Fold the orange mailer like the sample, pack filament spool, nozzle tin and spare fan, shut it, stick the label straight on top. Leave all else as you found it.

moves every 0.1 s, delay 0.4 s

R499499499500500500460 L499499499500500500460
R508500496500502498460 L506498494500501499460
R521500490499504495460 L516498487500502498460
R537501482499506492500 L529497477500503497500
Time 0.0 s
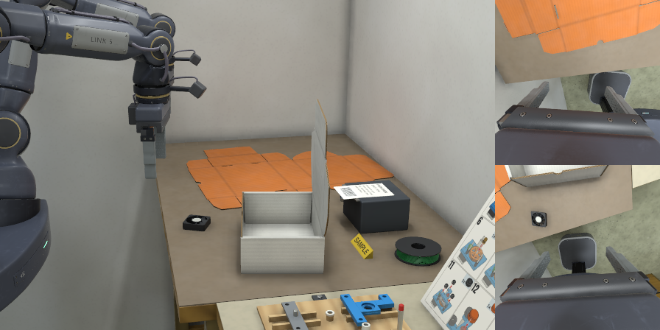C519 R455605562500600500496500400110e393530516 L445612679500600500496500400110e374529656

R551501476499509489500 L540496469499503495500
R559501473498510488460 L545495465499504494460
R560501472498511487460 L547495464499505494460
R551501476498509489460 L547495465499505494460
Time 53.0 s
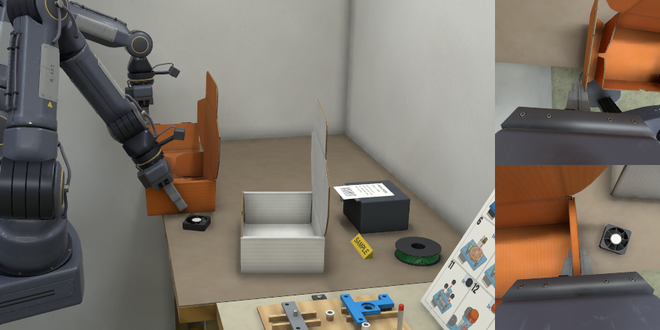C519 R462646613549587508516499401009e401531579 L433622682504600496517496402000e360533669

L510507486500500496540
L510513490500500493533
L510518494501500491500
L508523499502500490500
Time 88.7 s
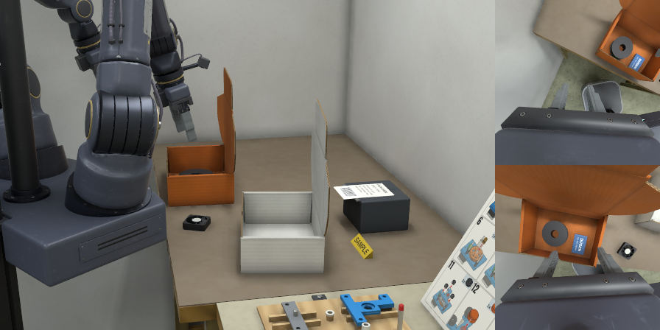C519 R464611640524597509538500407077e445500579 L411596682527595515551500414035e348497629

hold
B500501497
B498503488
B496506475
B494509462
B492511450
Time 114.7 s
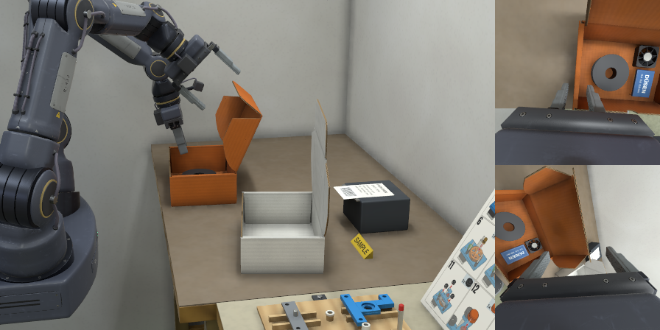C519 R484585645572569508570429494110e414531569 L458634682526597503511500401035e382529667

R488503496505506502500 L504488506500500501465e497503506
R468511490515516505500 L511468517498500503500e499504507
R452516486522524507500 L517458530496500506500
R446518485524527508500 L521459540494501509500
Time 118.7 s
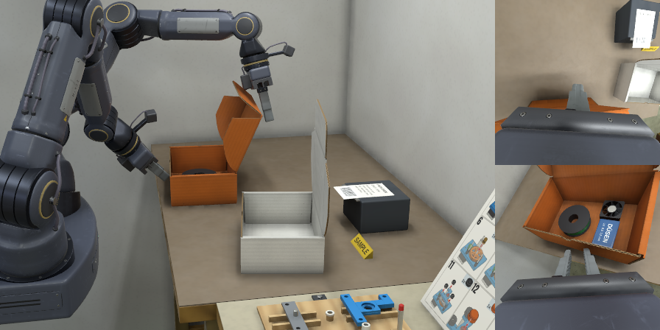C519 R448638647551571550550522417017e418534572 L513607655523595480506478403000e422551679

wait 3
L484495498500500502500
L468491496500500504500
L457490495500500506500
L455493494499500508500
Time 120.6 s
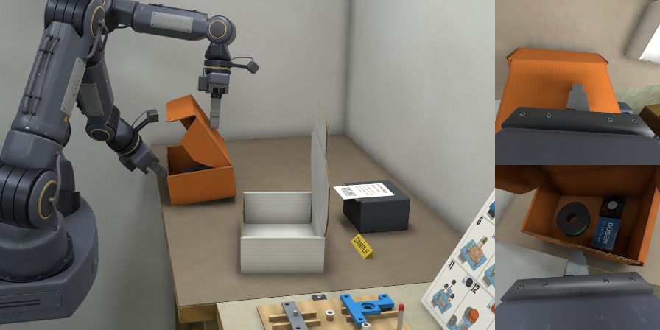C519 R448639648550571549551522417000e419534572 L479611651491597476514477404000e408543680

hold
hold
R493498497500497500500 L496502498500499501500
R482495493500495500500 L497503499500498501500
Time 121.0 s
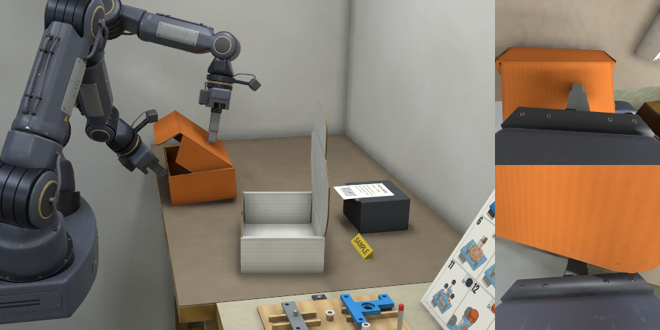C519 R448638648550570550551523417000e419534572 L478620651485596476515478404000e411546682

R475485488500496500500 L500502500500497501500
R476475485 L501502500500497501500
R483465487
R493460494 L500501500500499500500
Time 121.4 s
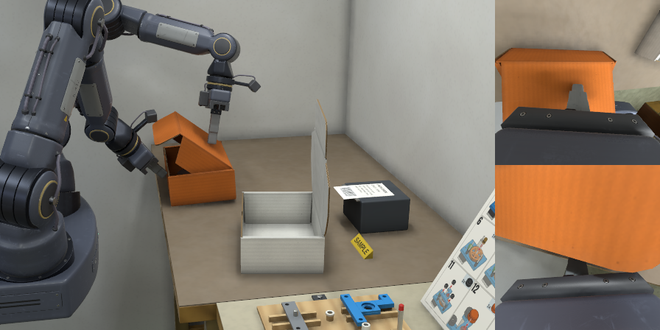C519 R447638647550570551552523417000e418534571 L477620651485596476515478404000e411546682

R504460502
R511466507
R508478506
hold
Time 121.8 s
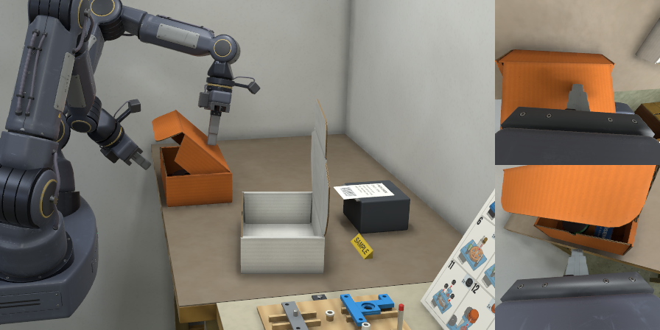C519 R438629642548570552555523419000e414528561 L477621651485596475519478404000e412546682

hold
hold
hold
R494485498500499500500
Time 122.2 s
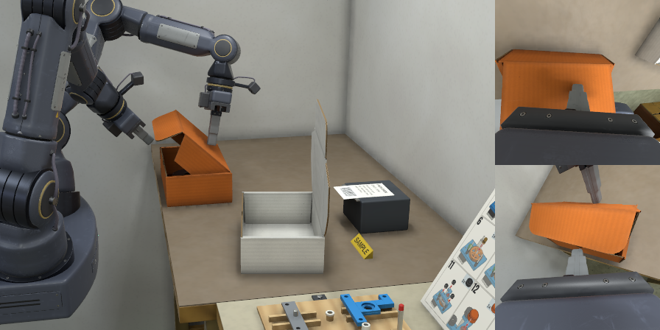C519 R441615644548571552554523419000e415525552 L477621651484595474520478405000e412546682

R490472498500498500500
R500472500500498500500
R514481502
R522496503
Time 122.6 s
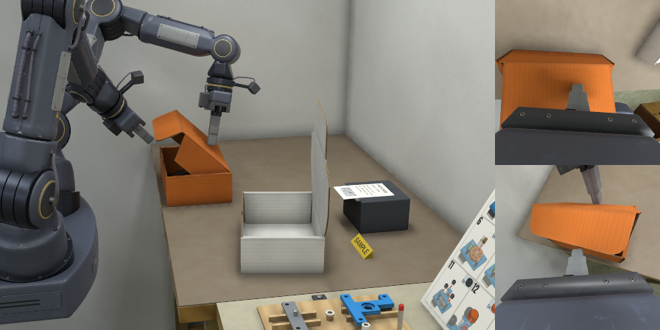C519 R441615644548571552555522419000e415525552 L477621651485595474519478405000e412546682

R522508503 L499500499
R515517502 L495499498500499500500
R507520500 L491497497500498501500
R502519499 L491498496
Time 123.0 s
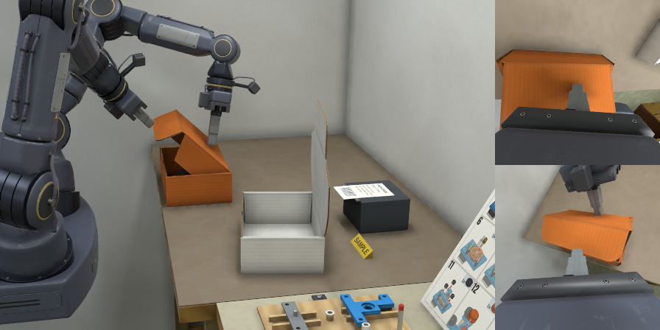C519 R443605645547571553556522420000e416524546 L477621651485595474519478405000e412546682

R501517499 L495500497500499500500
R502514499 L497501498500500499500
R502513499 L498501499
R502510499 L498501499501500499500
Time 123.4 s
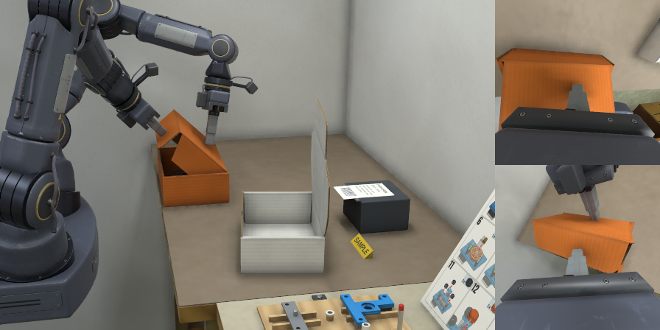C519 R448612646547571553556522421000e418526550 L475620651484595474521478405000e410546682

R502508499
hold
hold
hold
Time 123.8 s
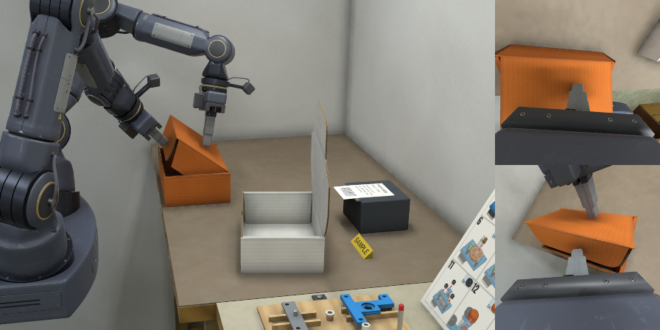C519 R449618646547570553557522421000e418527554 L474621651485595474521478405000e409545682

hold
R500501499 L498500499
R500503500 L497501499500499499500
R498506499 L495503499
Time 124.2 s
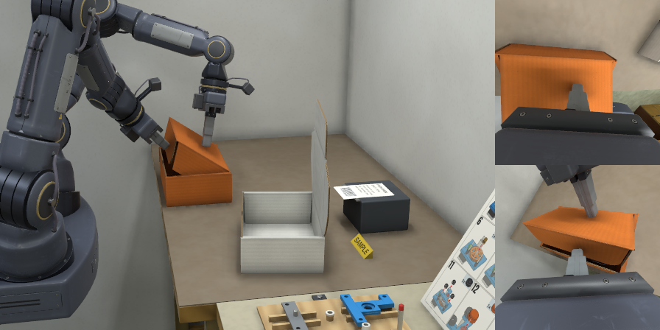C519 R450620646547571553556522421000e418527555 L474621651485596475521478405000e409544681

R495508499 L494504498500500498500
R494511498 L494506498
R493512498 L494507498500500498500e495501503
R494510498 L495506498e496501503
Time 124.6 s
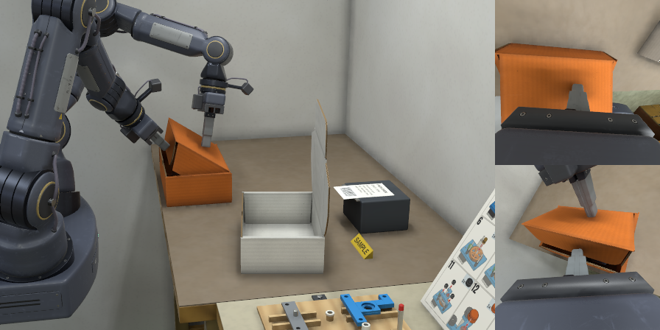C519 R450620646547571553556522420000e418527556 L474622651487596475522478405000e408544681

R495504498 L496505498501500499500e497500502
R492494498 L496505498501500499500
R486487495 L496506498
R483482483 L496508498500500498500
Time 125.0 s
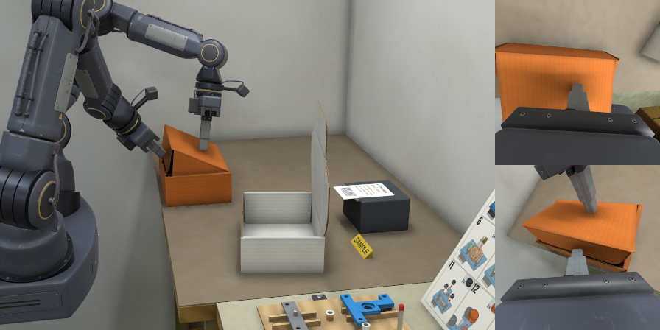C519 R447625646547571553556522421000e417528559 L472624650490596475521477405000e406544682

R486483471499501500500 L496510498501500497500
R497486466495507504500 L496510498501500497500
R509491466489514508500 L497509499500500498500
R516493466486519511500 L498509500500500498500
